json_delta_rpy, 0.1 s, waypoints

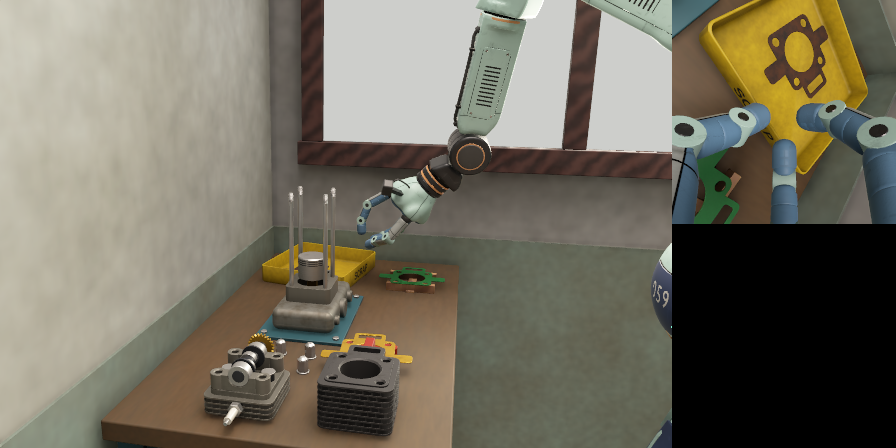R 482 -357 95, 68 -21 -71, 7 -94 34, 22, tips 0 -20 147, 16 9 146, -16 9 146. Base. Camera 520 792 411, 2 -97 -25, -100 -3 1

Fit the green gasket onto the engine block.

{"arm": {"position": {"x": -91.9, "y": 19.8, "z": -8.6}, "rotation": {"roll": -2.8, "pitch": -10.6, "yaw": 4.4}, "grip": 0.16, "thumb": {"thumb_x": 0.0, "thumb_y": -0.3, "thumb_z": 0.3}, "index": {"index_x": 1.1, "index_y": 0.4, "index_z": 0.5}, "middle": {"middle_x": -0.8, "middle_y": 0.6, "middle_z": 0.5}}, "base": {"forward": 0.2, "left": 0.0, "turn_left": 0.0}}
